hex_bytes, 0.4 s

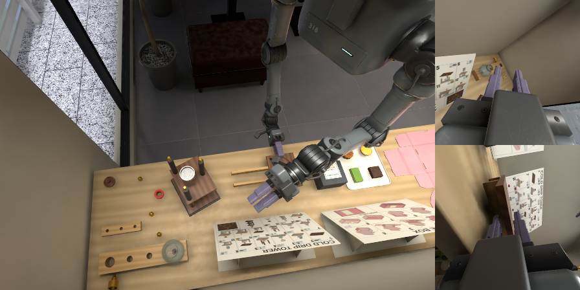R 313 1128 477, 15 -1 -99, 0 -100 1, 26. L 113 717 153, -79 28 -55, -58 -63 51, 26. Base. Camera 1164, 0 90 43, 100 0 0

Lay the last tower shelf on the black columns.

8017F67FC800800800FFF800800800800800800B94800800800
